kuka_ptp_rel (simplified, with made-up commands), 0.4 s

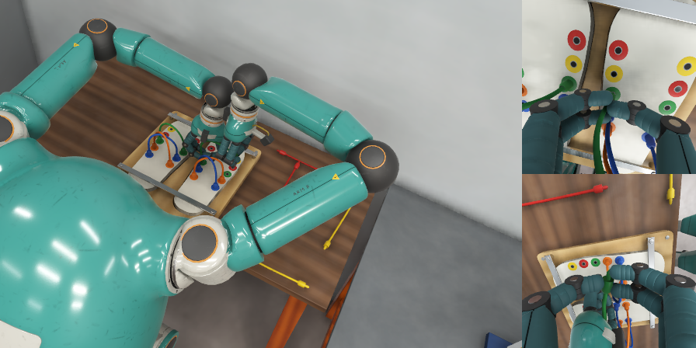R joints 143 74 -88 123 -64 85 85, 407 -135 929, 0 2 -100, -99 12 0, 5, tips 0 -14 130, 12 9 130, -12 9 130. L joints 128 35 -82 98 -80 91 9, 442 -31 832, -1 11 -99, 16 -98 -11, 0, tips 0 7 129, 12 -4 131, -12 -5 131. Torso joints 329. Base. Camera -280 -398 1752, 62 17 -76, 43 -89 15

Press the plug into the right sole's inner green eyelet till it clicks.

R: PTP_REL {A1 -0.07, A2 -0.06, A3 -0.03, A4 -0.20, A5 -0.02, A6 0.02, A7 -0.15}
R: GRIP(0.0)
L: PTP_REL {A1 -1.54, A2 -1.57, A3 -1.12, A4 -1.46, A5 -1.81, A6 -1.31, A7 -0.32}
L: SET_thumb({thumb_x 0.0, thumb_y -2.1, thumb_z -0.1})
L: SET_index({index_x 0.0, index_y 1.2, index_z 0.0})
L: SET_middle({middle_x 0.0, middle_y 2.2, middle_z 0.1})
